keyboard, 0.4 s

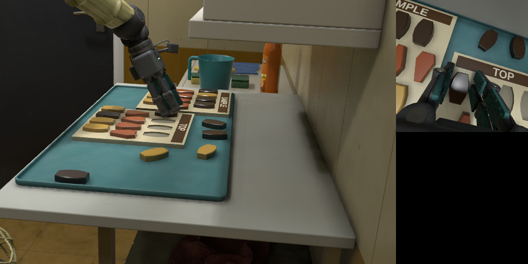R -55 348 1237, 48 88 -4, -9 0 -100, 40. Camera 390, 1 32 95, 100 -5 0

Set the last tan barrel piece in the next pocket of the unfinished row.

> r23 s13 q2
